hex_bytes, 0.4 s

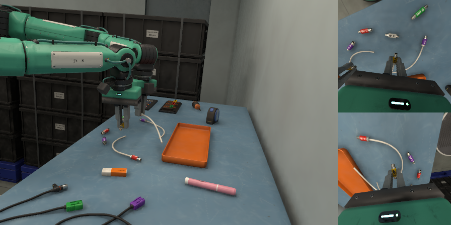R -123 280 810, 6 99 12, -98 4 19, 11. L -85 278 948, -2 100 -5, 62 5 78, 11. Camera 349, 2 27 96, 100 -8 0

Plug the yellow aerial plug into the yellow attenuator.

76F9076E49B44C72E7FFF77768C6E7BC074F733FF6
